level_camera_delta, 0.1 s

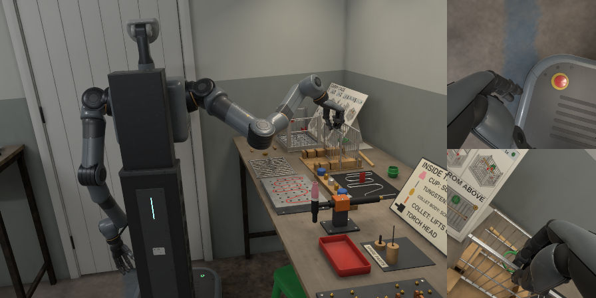R 444 452 1526, 0 100 1, 99 0 11, 0, tips 16 38 123, 24 54 125, 6 55 124, -13 40 62. L -509 1041 1454, 64 65 -40, 47 -75 -47, 96, tips 17 13 122, 29 -106 123, 6 -107 125, -18 -107 121. Base. Camera 1440, -2 32 95, 100 7 0

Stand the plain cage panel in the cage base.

R501490500t505530485i499482492m500487493r500500499 L500500500m500500500 B500500500
